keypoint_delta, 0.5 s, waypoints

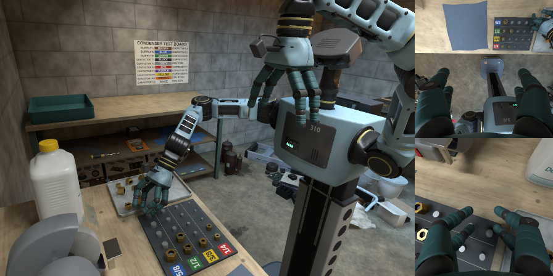R -172 508 638, -41 77 -50, -77 1 64, 34, tips 19 -25 131, 19 25 131, -19 25 131, -19 -25 131. L 152 129 478, 0 100 0, -52 0 86, 112, tips 19 66 131, 19 -66 131, -19 -66 131, -19 66 131. Base. Camera 581, 2 38 92, 100 -5 0

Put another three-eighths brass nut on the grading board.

R425519554473499514486499527t500500500i500500500m500500500r500500500 L500500500 B500500500
